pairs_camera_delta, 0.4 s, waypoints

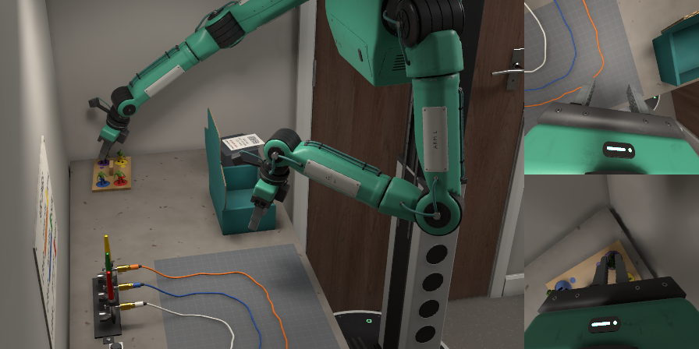R -493 -63 2347, -42 74 53, 22 -49 85, 14. L -9 104 1819, -27 79 55, 31 -47 83, 60. Base. Camera 1966, 1 -87 -49

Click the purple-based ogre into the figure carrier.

R: position x=+0 y=-5 z=-3 rotation rx=-0.4 ry=-0.2 rz=-0.3 grip=-14 | L: position x=+2 y=+0 z=-1 rotation rx=-0.1 ry=-0.1 rz=-0.1 | base forward=+0 left=+0 turn_left=+0.0
